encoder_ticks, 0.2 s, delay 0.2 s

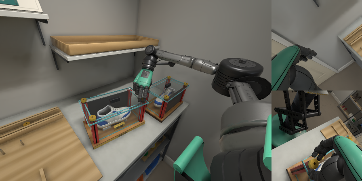R joints 126 72 -121 78 133 -102 -111, 424 -414 177, 1 0 -100, -47 88 -1, 27, tips 15 26 124, 23 68 125, 6 68 125, -10 41 65, -22 39 59. L joints 93 74 -33 96 80 -107 15, 443 427 421, 0 1 -100, -100 0 0, 96, tips 15 12 123, 21 -106 124, 4 -106 125, -13 -107 122, -28 -104 102. Torso joints 240. Base. Head -42 26. Camera 127 -61 495, 61 -60 -52, -66 -75 9
3483,2866,669,2938,3563,884,787,27,15,26,124,23,68,125,6,68,125,-10,41,65,-22,39,59,3106,2888,1668,3143,2963,827,2222,96,15,12,123,21,-106,124,4,-106,125,-13,-107,122,-28,-104,102,240,0,0,2048,1573,2342

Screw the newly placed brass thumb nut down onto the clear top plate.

3489,2732,605,2930,3442,735,327,27,14,26,123,23,68,125,6,68,125,-10,40,66,-22,39,59,3105,2889,1669,3143,2964,828,2223,96,15,12,123,21,-106,124,4,-106,125,-13,-107,122,-28,-104,102,240,0,0,2048,1574,2342
